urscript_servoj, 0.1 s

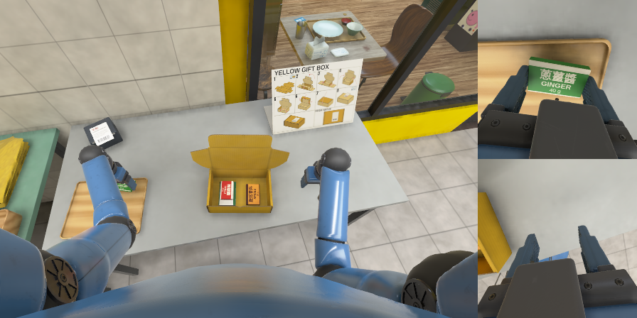R joints 9 0 107 1 -99 -9, 457 -270 907, 14 0 -99, 0 -100 0, 60. L joints 33 21 65 0 -86 -41, 481 477 829, 0 0 -100, -14 -99 0, 79. Torso joints 773. Base. Camera 98 1 1683, 51 0 -86, 1 -100 0
servoj([0.1583, -0.0060, 1.8620, 0.0222, -1.7194, -0.1547]) # right
rq_move(93) # right
servoj([0.5783, 0.3654, 1.1353, 0.0015, -1.4997, -0.7160]) # left
rq_move(41) # left
set_torso([0.773])
set_base([0.000, 0.000, 0.0000])

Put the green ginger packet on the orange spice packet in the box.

servoj([0.1594, -0.0057, 1.8614, 0.0228, -1.7192, -0.1557]) # right
servoj([0.5129, 0.2912, 1.3130, 0.0013, -1.6040, -0.6429]) # left
rq_move(47) # left
